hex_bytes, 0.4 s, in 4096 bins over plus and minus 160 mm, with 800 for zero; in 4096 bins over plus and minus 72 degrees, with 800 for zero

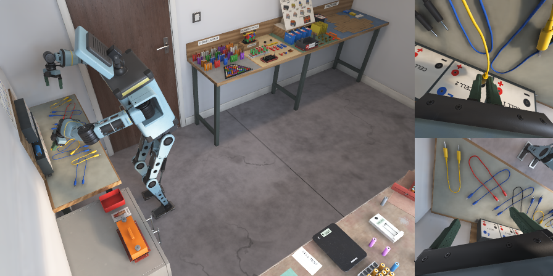R -1126 1200 1875, -9 97 -24, 94 0 -35, 110. L -1019 1373 1409, -59 79 -17, 52 21 -83, 11. Base. Camera 1432, -1 68 73, 100 2 0

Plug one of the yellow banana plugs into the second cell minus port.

8008008008008008000007AE80F8768028387EDFFF800800800
